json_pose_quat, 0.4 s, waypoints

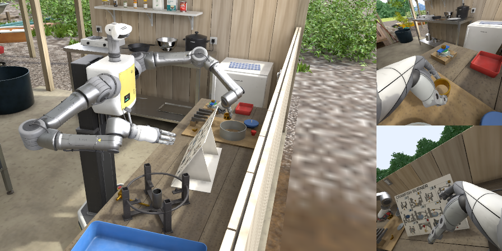R 431 -357 251, 20 84 -50, 97 -23 0, 104, tips 9 -10 133, 25 112 135, 7 113 135, -11 113 131. L 669 326 79, 31 39 -87, 79 -61 0, 29, tips 13 -18 134, 17 -79 135, 7 -47 76, -11 -44 68. Base. Camera 813 -1568 933, -19 87 -45, 97 22 3
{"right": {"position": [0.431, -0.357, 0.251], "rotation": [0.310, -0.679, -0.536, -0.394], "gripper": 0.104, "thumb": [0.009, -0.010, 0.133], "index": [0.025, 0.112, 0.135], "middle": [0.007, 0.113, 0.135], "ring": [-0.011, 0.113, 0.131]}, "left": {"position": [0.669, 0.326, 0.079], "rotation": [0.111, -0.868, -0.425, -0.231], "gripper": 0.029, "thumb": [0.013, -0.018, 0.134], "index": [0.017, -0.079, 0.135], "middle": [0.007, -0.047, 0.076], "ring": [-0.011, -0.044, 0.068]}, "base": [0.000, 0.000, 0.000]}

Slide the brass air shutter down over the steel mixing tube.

{"left": {"position": [0.635, 0.329, 0.149], "rotation": [0.111, -0.868, -0.426, -0.231], "gripper": 0.014, "thumb": [0.014, -0.032, 0.132], "index": [0.018, -0.064, 0.132], "middle": [0.007, -0.047, 0.071], "ring": [-0.011, -0.045, 0.063]}}
